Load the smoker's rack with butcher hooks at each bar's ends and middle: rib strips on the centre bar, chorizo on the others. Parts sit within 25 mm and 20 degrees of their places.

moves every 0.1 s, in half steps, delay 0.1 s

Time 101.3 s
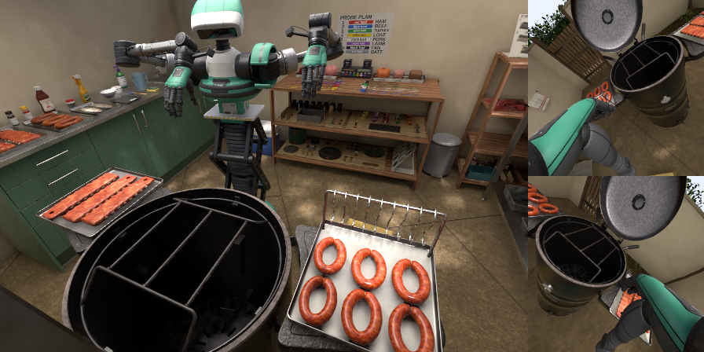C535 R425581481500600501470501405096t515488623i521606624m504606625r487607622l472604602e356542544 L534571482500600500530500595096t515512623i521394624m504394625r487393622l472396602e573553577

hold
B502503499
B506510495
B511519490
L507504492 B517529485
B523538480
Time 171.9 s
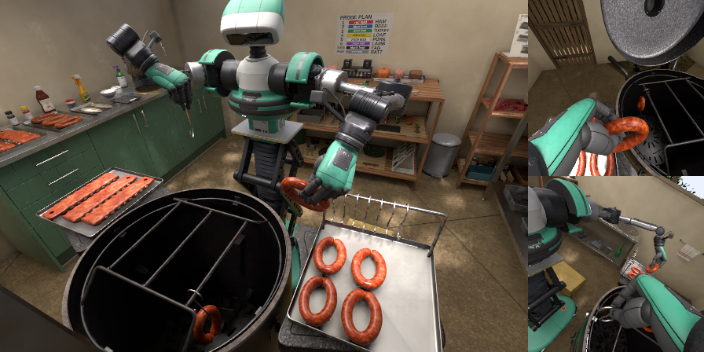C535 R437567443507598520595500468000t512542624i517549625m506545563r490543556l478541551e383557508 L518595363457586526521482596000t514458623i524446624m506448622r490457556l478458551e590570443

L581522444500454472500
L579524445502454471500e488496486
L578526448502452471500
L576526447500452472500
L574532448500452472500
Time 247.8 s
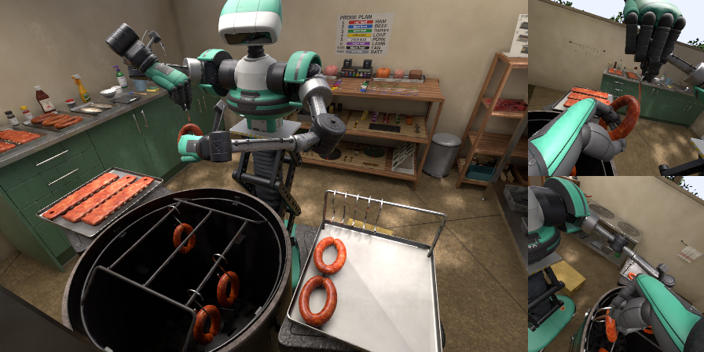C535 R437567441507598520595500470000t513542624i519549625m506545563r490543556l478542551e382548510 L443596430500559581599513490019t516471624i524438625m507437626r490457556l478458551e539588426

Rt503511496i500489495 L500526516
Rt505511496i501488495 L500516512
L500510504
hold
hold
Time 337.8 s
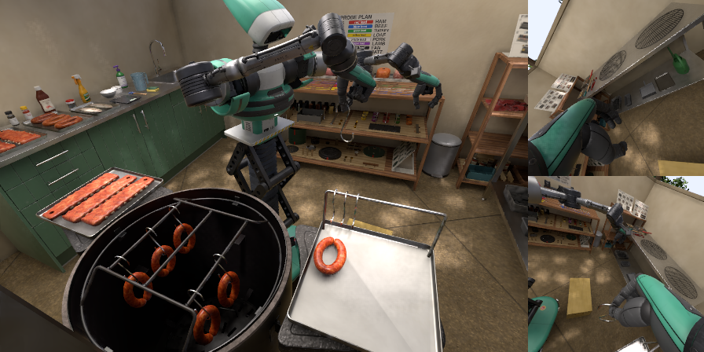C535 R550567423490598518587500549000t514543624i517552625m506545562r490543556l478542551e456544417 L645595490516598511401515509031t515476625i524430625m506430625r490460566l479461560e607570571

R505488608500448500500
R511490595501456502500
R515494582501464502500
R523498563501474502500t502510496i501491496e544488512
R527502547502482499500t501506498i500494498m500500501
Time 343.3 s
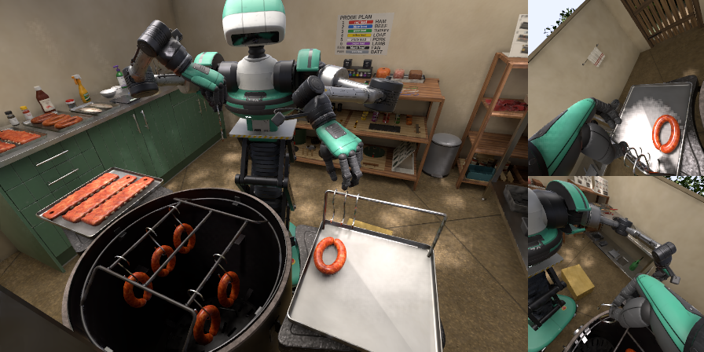C535 R460565432501598521600500495000t514542624i516553626m506545566r490541559l479541554e392554479 L536595376518598492457515589031t515476625i524430625m506430625r490460566l479461560e588570452

B500499468
B500500478
B500500490
hold
hold
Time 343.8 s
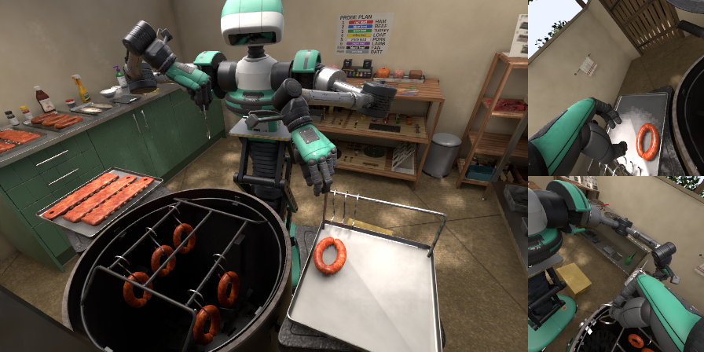C535 R452565435503598521599500487000t514542624i516553626m506545566r490541559l479541554e387554489 L522595373517598491465515592031t515476625i524430625m506430625r490460566l479461560e579570442

hold
hold
L502510499501494502500
L505524497504488502500
L509548492506476503500
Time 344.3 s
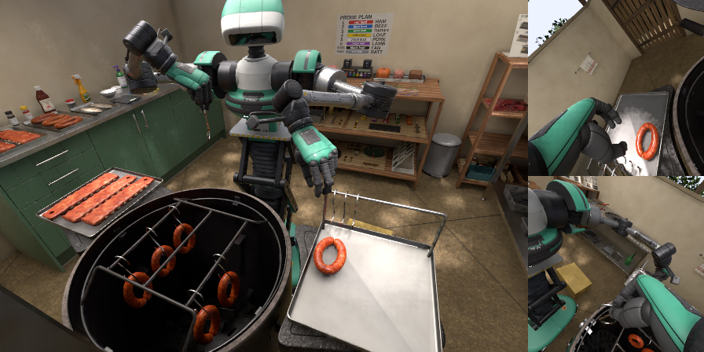C535 R452565435502598521599500487000t514542624i516553626m506545566r490541559l479541554e387554489 L523597373516598492462514591031t515476625i524430625m506430625r490460566l479461560e579570442

L513570486507464505500
L515590482509454508500
L520600482512450509500
L519596485512452509500
L515582487509458508500e466524489
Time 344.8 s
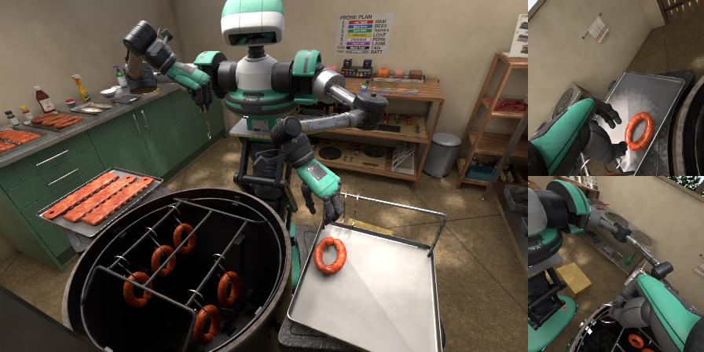C535 R452565435502598521599500487000t514542624i516553626m506545566r490541559l479541554e387554489 L527618369510599506431503573031t515476625i524430625m506430625r490460566l479461560e572577440

L511556491506470506500
L507534496504482502500
L503516498
L502504499500498500500
hold
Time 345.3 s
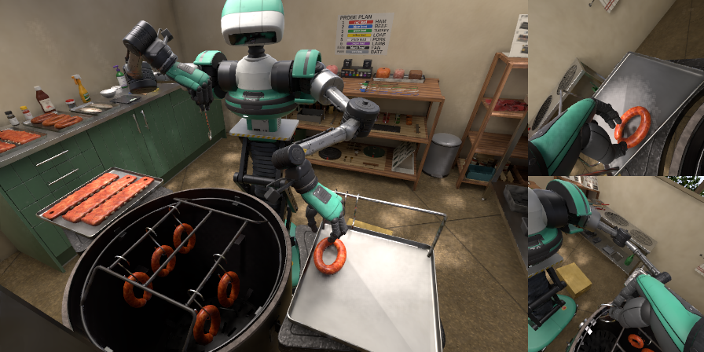C535 R452566435502598521599500487000t514542624i516553626m506545566r490541559l479541554e387554489 L529629368505599511419498558031t515476625i524430625m506430625r490460566l479461560e567582438

hold
L501512502
L503528505500498500500
L505548509
L506556510500498500500
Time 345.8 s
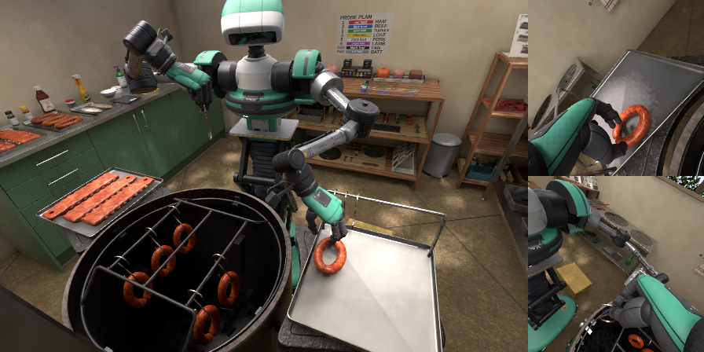C535 R452565435502598521599500487000t514542624i516553626m506545566r490541559l479541554e387554489 L529633368505599511418498557031t515476625i524430625m506430625r490460566l479461560e567583438

L508552509500498500500
L510536501
L515522494
L517516490
L515516494
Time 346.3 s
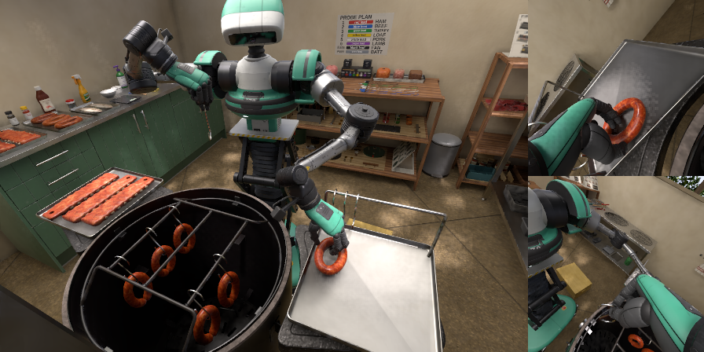C535 R452565435502598521599500487000t514542624i516553626m506545566r490541559l479541554e387554489 L532643369505599511418497556032t515477625i524430625m506430625r490460566l479461560e568587440

L507518496
L502514499
hold
hold
L500504500t500497500i500502500m500502500
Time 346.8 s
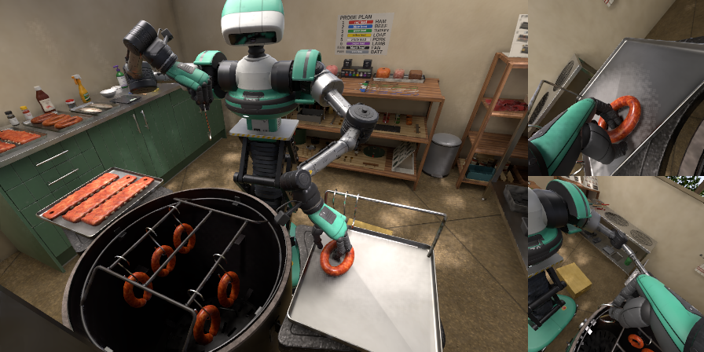C535 R452565435502598521599500487000t514542624i516553626m506545566r490541559l479541554e387554489 L533646368505599511417498556031t515476625i523430625m506430625r490460566l479461560e568588440

Lt500495500i500504500m500505500
Lt500495500
Lt500495500i500504500m500505500
Lt500500499i500505500m500502500
Lm500499500
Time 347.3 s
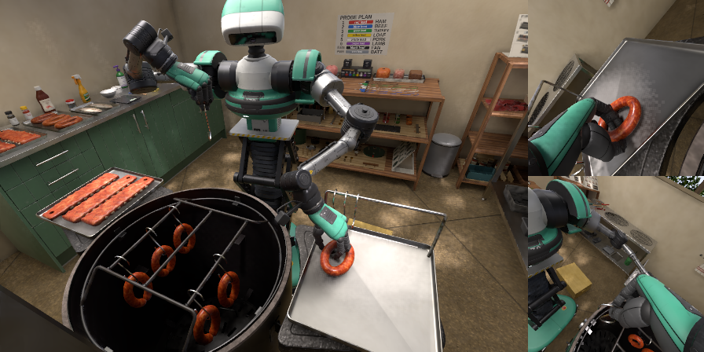C535 R452565435502598521599500487000t514542624i516553626m506545566r490541559l479541554e387554489 L534646368505599511417498556023t515472625i523433625m506435626r490460566l479461560e568588440

Li500505500
Li500505500
Lt500501501i500505500
Li500501500m500501500
Lt501493499i500503499m500504499r500500499l500500499
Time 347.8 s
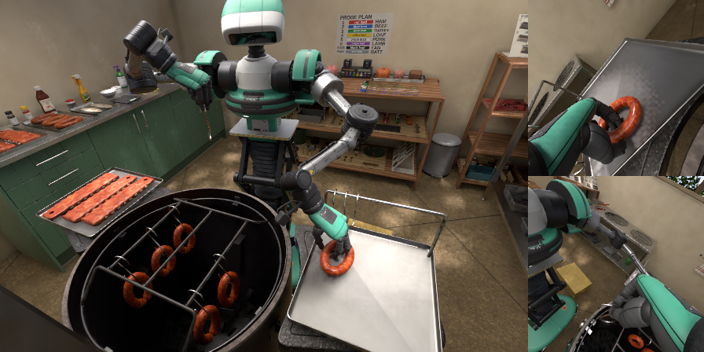C535 R452565435502598521599500487000t514542624i516553626m506545566r490541559l479541554e387554489 L534646368505599511417498556024t515474624i524438626m506434625r490460566l479461560e568588440

Lt501486497i499506498m500507498r500500497l500500497
Lt502483495i499508497m500508497
Li499509497r500500497
Lt501484495i499510497m499509497r500500497l501499498
Ll501499498
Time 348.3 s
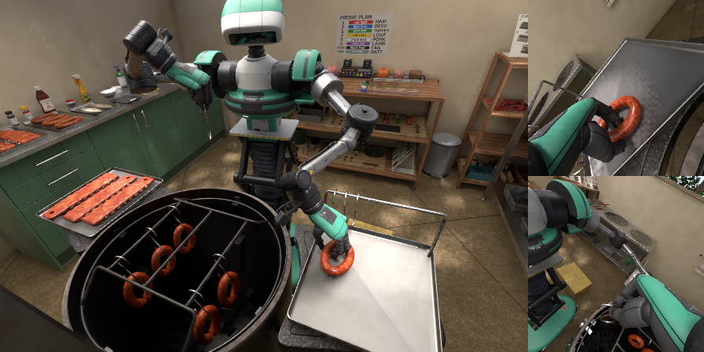C535 R452565435502598521599500487000t514542624i516553626m506545566r490541559l479541554e387554489 L534646368505599511417498556019t515471624i524438625m507436625r490460563l479461557e568588440

Lr500500497l501499498
L498502501m500508497r500500497l500500498
L497494502
L497480502r500499497l500500498
L497456499e504478495
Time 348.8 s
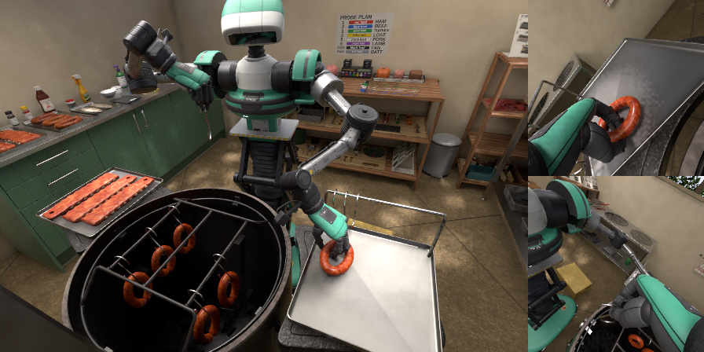C535 R452565435502598521599500487000t514542624i516553626m506545566r490541559l479541554e387554489 L533645368505599511418498556019t515472624i524439625m506437625r490460559l479460553e568588440

L498434497
L497412495498502501500r499499499l500499499
L497400490497506502500
L492396482496516505500
L487402473493526508500r500498499l500499499
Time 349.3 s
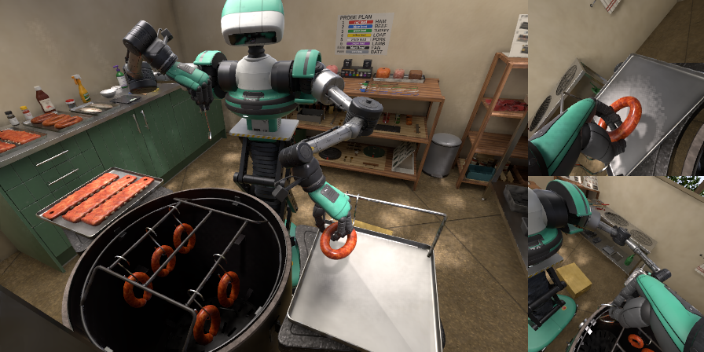C535 R452565435502598521599500487000t514542624i516553626m506545566r490541559l479541554e387554489 L533625366504599510419498559019t515472624i524439625m507437625r490459557l478459552e569581439

L482406462486536512500e513464499
L482410453484544516500e518468503
L481412451482548517500e520472507
L481414451482548517500
L482426457484542516500
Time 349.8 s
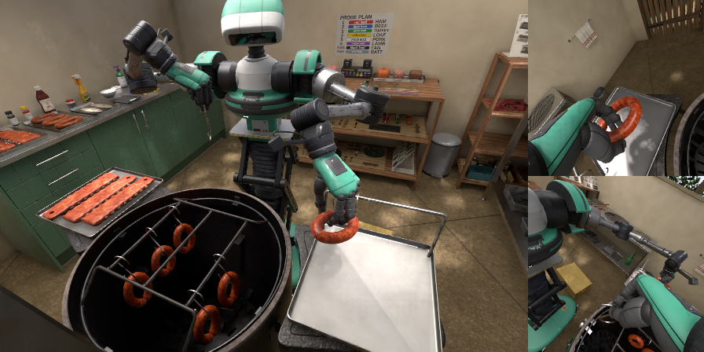C535 R452565435502598521599500487000t514542624i516553626m506545566r490541559l479541554e387554489 L527599353492600498450498586019t515472624i524439625m507437625r490457556l478458551e573572439

L486442464486534512500
L490458475491522508500
L494474485494514506500
L496488493
hold
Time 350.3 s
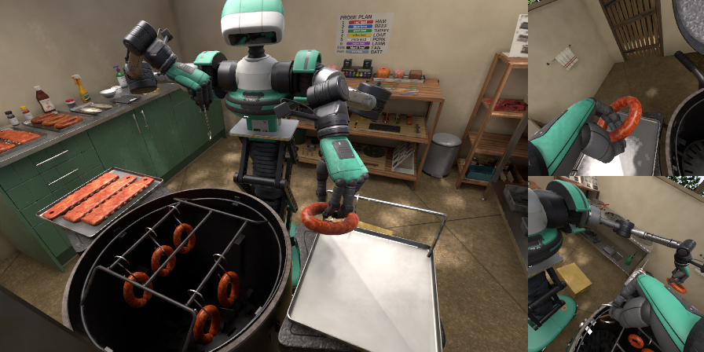C535 R452565435502598521599500487000t514542624i516553626m506545566r490541559l479541554e387554489 L524590347484599494467500594019t515472624i524439625m507437625r490457556l478458551e573570439

L500498500498500501500
hold
hold
L495498507501504502500
L488498516503512505500
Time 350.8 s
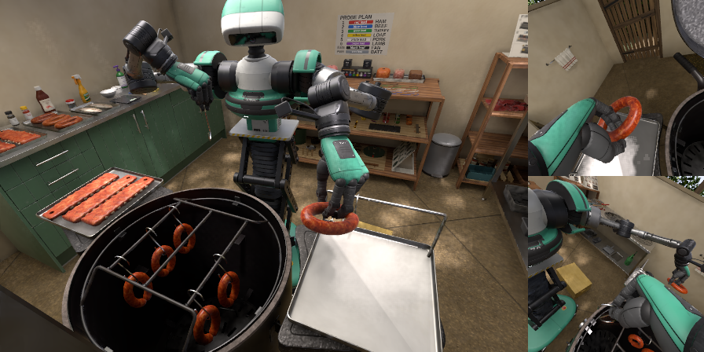C535 R452565435502598521599500487000t514542624i516553626m506545566r490541559l479541554e387554489 L524590347484598494467501594019t515472624i524439625m507437625r490457556l478458551e573570439

L479498531503522510500
L468500544506532515500
L460500558509542520500
L454498564512552525500
L450498566513556527500
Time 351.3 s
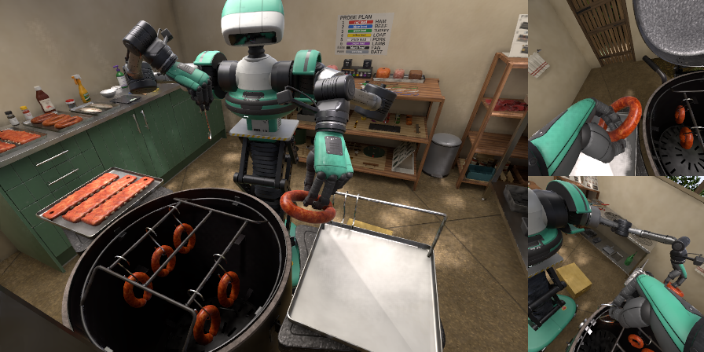C535 R452565435502598521599500487000t514542624i516553626m506545566r490541559l479541554e387554489 L516590358472596506494492600019t515472624i524439625m507437625r490457556l478458551e578572442

L450498566513558527500e516512512
L449500564513558527500
L449500564513558527500
L448500562514556529500
L448502562514558529500
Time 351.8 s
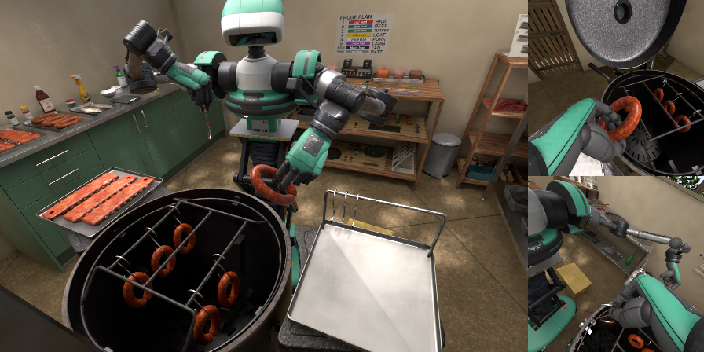C535 R452565435502598521599500487000t514542624i516553626m506545566r490541559l479541554e387554489 L502590376461585535546486588019t515472624i524439625m507437625r490457556l478458551e581576444

L448502562513558527500
L446502563513558527500
L443502565513558527500
L442504568513556527500
L439502567512552525500
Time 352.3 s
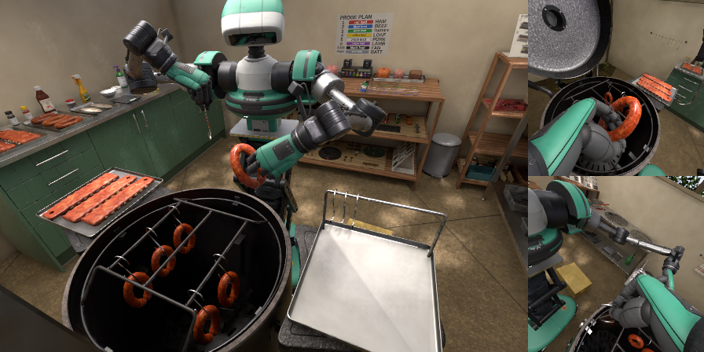C535 R452565435502598521599500487000t514542624i516553626m506545566r490541559l479541554e387554489 L488591394468570564586493551019t515472624i524439625m507437625r490457556l478458551e572583440

L437502564513546523500e443518485
L434500554510536517500
L433500543506524510500
L433500536504514507500
L436500530502506503500
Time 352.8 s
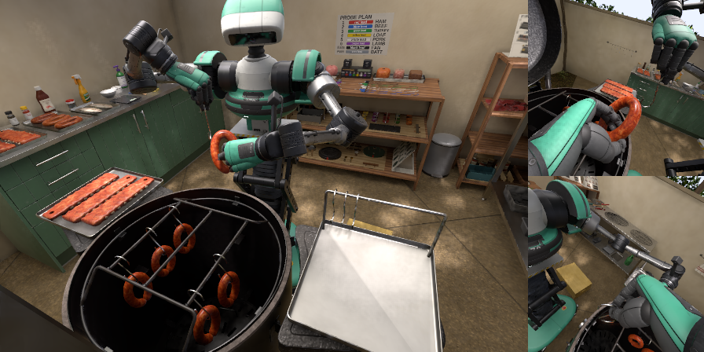C535 R452566435502598521599500487000t514542624i516553626m506545566r490541559l479541554e387554489 L470591410482560578598504519019t515472624i524439625m507437625r490457556l478458551e555589436

L447500521501502502500
L464498514
L481498507
hold
hold
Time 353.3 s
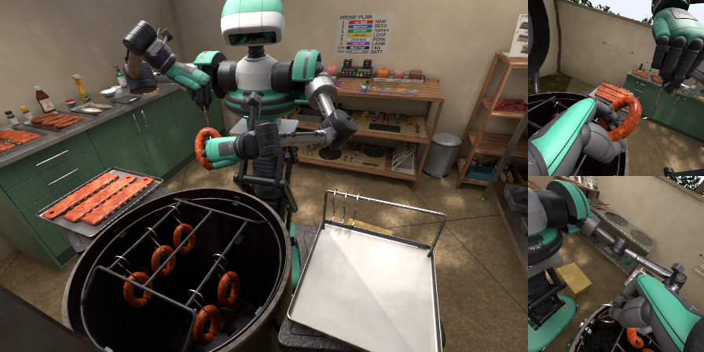C535 R452565435502598521599500487000t514542624i516553626m506545566r490541559l479541554e387554489 L462591413482559578598505518019t515472624i524439625m507437625r490457556l478458551e550589436

hold
L494496513500502500500t502484496i498510497
L488492528
L485494541501502497500
L488498546
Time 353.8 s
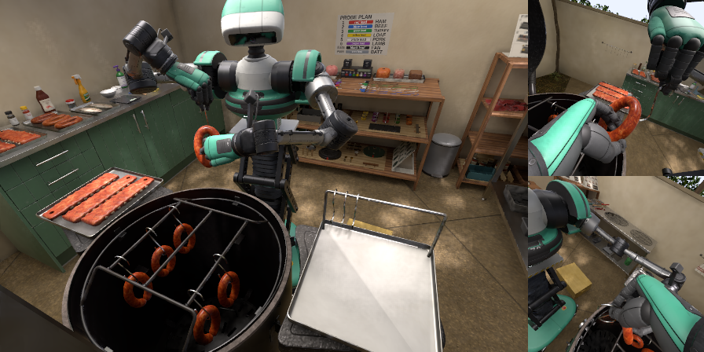C535 R452566435502598521599500487000t514542624i516553626m506545566r490541559l479541554e387554489 L460590416483559579598505517019t515472624i524439625m507437625r490457556l478458551e550590436

L492512546e520512507
L496522537e521514509
L497532527e517518509
L499536519
L499532519500502500500
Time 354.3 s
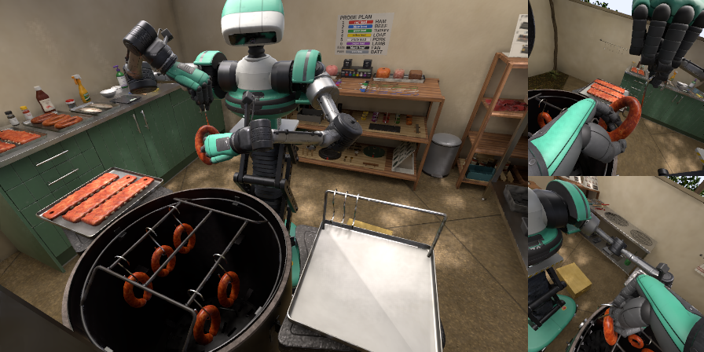C535 R452566435502598521599500487000t514542624i516553626m506545566r490541559l479541554e387554489 L459595426484559579598504517019t515472624i524439625m507437625r490457556l478458551e555593438

L499520519
L499510514
L500502504
hold
hold
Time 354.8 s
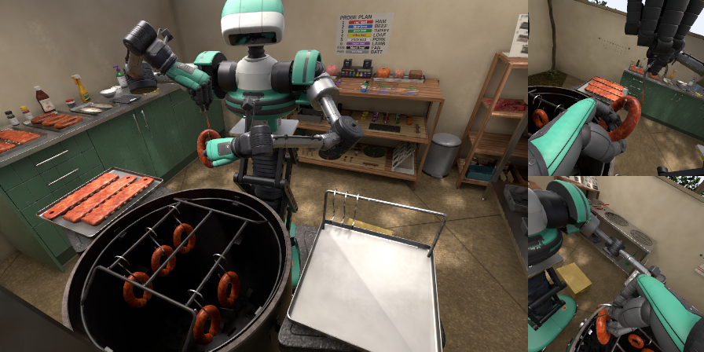C535 R452565435502598521599500487000t514543624i516552626m506545566r490541559l479541554e387554489 L458599429485559579599504516019t515472624i524439625m507437625r490457556l478458551e556596440

L500500500t501487497i499507498m500506498
Lt500496499i500502499m500502499
Lt500501500i500499500m500499500
Lt500501500i500499500m500499500
Lt500502500i500498500m500498500
Lt500502500i500498500m500497500
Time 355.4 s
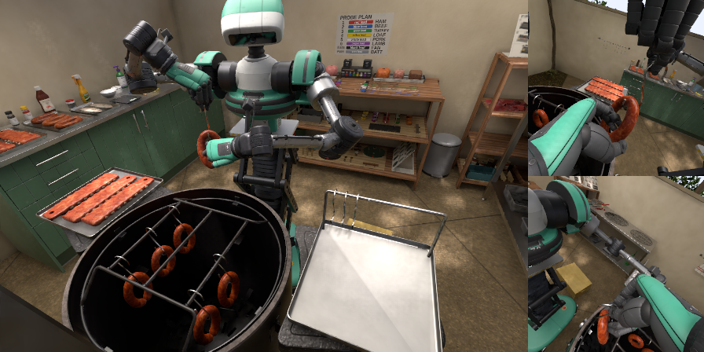C535 R452566435502598521599500487000t514543624i516552626m506545566r490541559l479541554e387554489 L458599429485559579599504516022t515474625i524438626m507436625r490457556l478458551e556596440

Lt500505500i500493500m500494500r500501501l500501501
Lt500505500i499491500m500494500r500501502l501502504
Lt500503500i500494500r500502506l500501503
Lt500499500r500501504l501502505
L502498499l500501503
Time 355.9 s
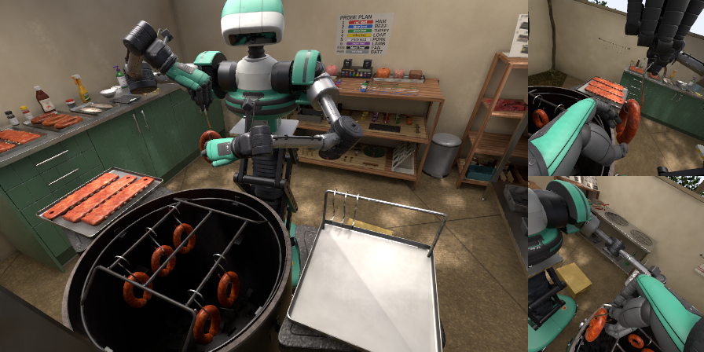C535 R452566435502598521599500487000t514543624i516552626m506545566r490541559l479541554e387554489 L458599429485559579599504516035t515479625i524429626m507429625r490458559l478459554e556596440

Rt501507498i501494498 L503490489r500502503l500500503
L506482478r500502503l500500502
Ri501493498r500501499 L515474466498496497500r500501503
Rt502507498m500500499l500500499 L525470460494490494500t500499500i500502500r500499503l501501502
Ri501492497 L544470463490480487500m500501500r500499502
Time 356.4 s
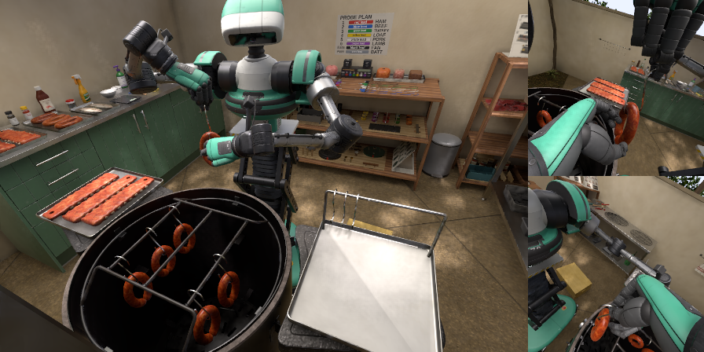C535 R452566435502598521599500487000t514543624i516553626m506545566r490542559l479541554e387554489 L460596425484560579598503517034t515477625i524429626m507429625r490461564l478460558e555594439

Rt502508498r500500499 L559474471485472481500
R503498501t502509497m500500499 L575474470478462474500
R502498499500504500500r500500499l500501499 L588474468475456468500
R501500490500510500500t502509497i502492497m500500499 L591474466473452465500e584440526
R501502481501518497500m500500499r500501499 L588474468473452465500
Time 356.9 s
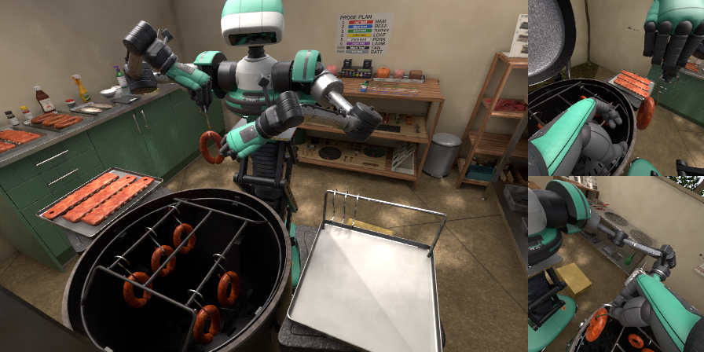C535 R452566435503598521599500486000t514544624i516552626m506545565r490542558l478541552e387554489 L476590415477575562589490545032t515477625i524431626m507430625r490460566l479461559e572585441

R502502471501530497500i502491497 L585472467473450465500
R501504462501540497500t502509497i501491497m500500499r499501499 L584476465475450464500
R504504454501548497500t502510497i501490497l500500499 L586476464475450464500
R504506451501554495500t502511496i501489496 L588478465477450465500
R504504451501558495500t502512496i501487495r500500499e488488516 L592482463478448466500
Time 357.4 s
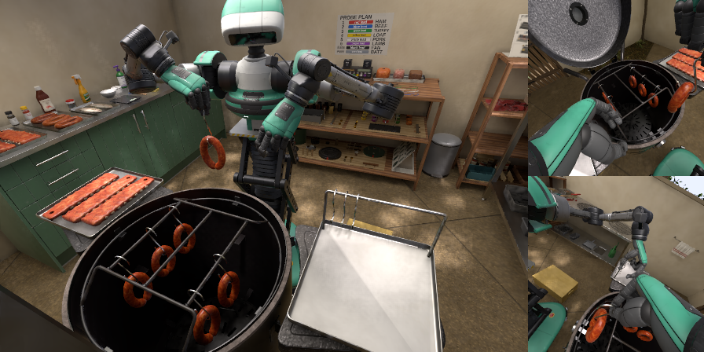C535 R453567427510597520591499458000t514544624i517552626m506545564r490543557l478542552e386554490 L499584404482593532555482582032t515477625i524431626m507430625r490460566l479461559e587573448

R504504454501558495500 L596488463482448464500
R505504456500556496500m500501499 L600490461485448467500
R505506456500556496500 L603494459488446468500
R505506456500558496500 L602500457490446471500
R505504456501558495500 L603504459494448473500
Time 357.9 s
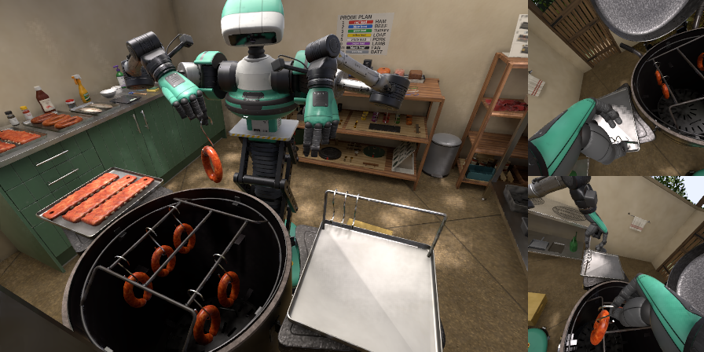C535 R455569414523597513559497419000t513543625i517551626m506545563r490543556l478542551e384551493 L525581393500599512505488599032t515477625i524431626m507430625r490460566l479461559e592568452

R506504458501556495500e508472502 L605508458498448476500e502492503
R507504459500556496500 L605510458500448477500e500494500
R508504458500558496500 L606514460502446480500e494494494
R508506458501558495500 L606518460503446482500
R506506455501558495500 L606520460505446485500
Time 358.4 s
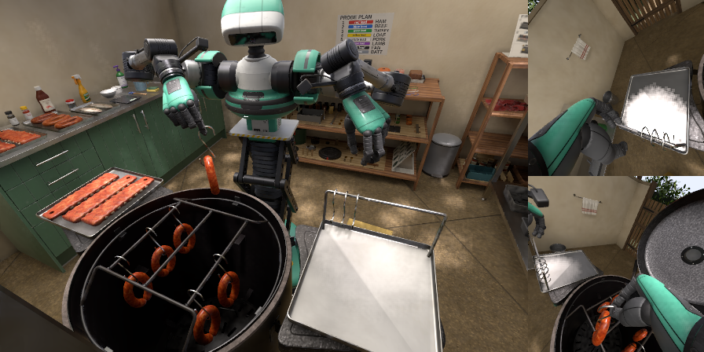C535 R456570402530595500511497401000t513543625i517551626m506546563r490543556l478542551e387545492 L554582382514598513457495590032t515477625i524431626m507430625r490460566l479461559e593567453

R508506454502556496500 L603524459506446487500
R508506454502556496500 L604528461509448488500e476498479
R508508454502556496500 L604528461507450489500e471494473
R507508457501552497500 L593524465507454492500e469488474
R508516461501544497500e557492472 L576522472505462493500
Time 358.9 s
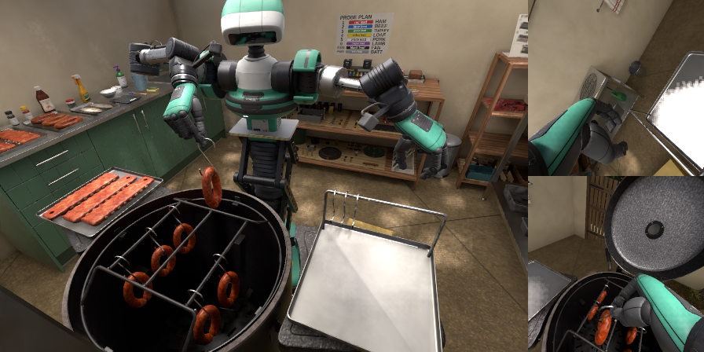C535 R458572389530594486460499408000t513543625i517551626m506546563r490543556l478542551e399539486 L581588372516595525420497559031t515477625i524431626m507430625r490460566l479461559e588566449

R505526469501532497500 L551514480503474494500
R503536477500524500500 L530506487502486496500
R500568488500514500500 L511506496
R500586496500508500500 L503502501501498497500
R500602500e493538488 L498500501
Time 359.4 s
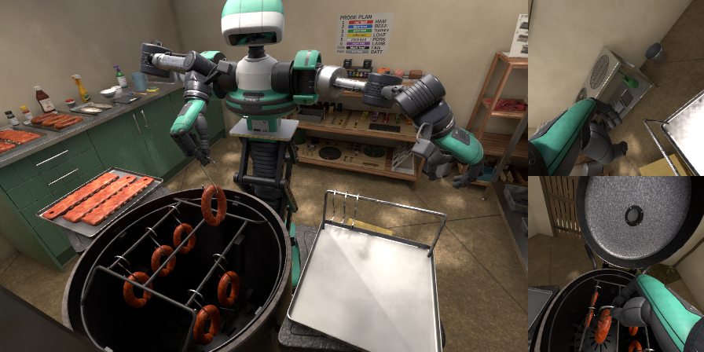C535 R459582381526594478437500422000t513543624i517551626m506546563r490543556l478542551e409540479 L594591368513594531409499541031t515477625i524431626m507430625r490460566l479461559e582564445

R500610500e494536490 L497500499500500500500
R500612500e496540489
R501608502e498540489
R502592503
R504574507
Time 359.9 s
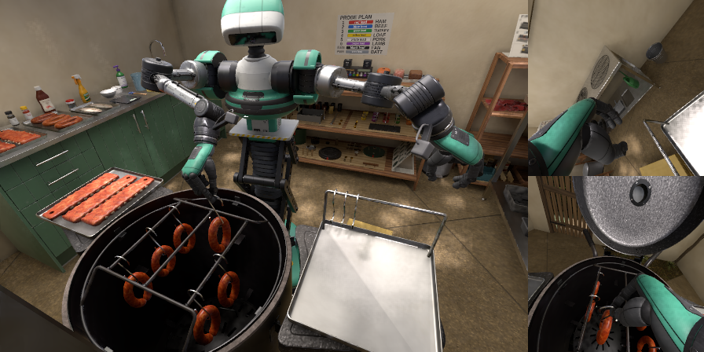C535 R459612381526594478436500423000t513543624i517551626m506546563r490543556l478542551e408553476 L594591367514594531409500540031t515477625i524431626m507430625r490460566l479461559e582564444

R508554518
R514540529
R513524527
R511514519 L501498502
L501498502
